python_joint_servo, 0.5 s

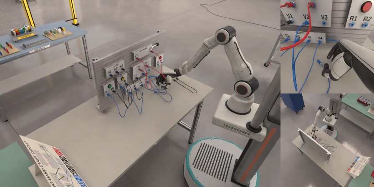R joints 17 34 118 113 32 -107, 681 -39 43, 20 51 -83, 93 -37 0, 10, tips 24 44 155, 25 90 157, 9 61 105, -14 57 93, -31 56 84. Torso joints 531. Base. Camera 130 1257 1093, 39 -68 -63, -86 -51 1
arm.servo_j([0.305, 0.589, 2.059, 1.974, 0.558, -1.875])
arm.gripper.move(0.010)
arm.move_thumb(0.024, 0.044, 0.155)
arm.move_index(0.025, 0.090, 0.157)
arm.move_middle(0.009, 0.061, 0.105)
arm.move_ring(-0.014, 0.057, 0.093)
arm.move_little(-0.031, 0.056, 0.084)
torso.move(0.531)
base.move(0.000, 0.000, 0.000)

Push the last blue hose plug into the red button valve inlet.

arm.servo_j([0.267, 0.616, 2.048, 2.076, 0.546, -1.937])
arm.gripper.move(0.012)
arm.move_thumb(0.024, 0.043, 0.155)
arm.move_index(0.025, 0.091, 0.157)
arm.move_middle(0.009, 0.062, 0.105)
arm.move_little(-0.030, 0.056, 0.084)
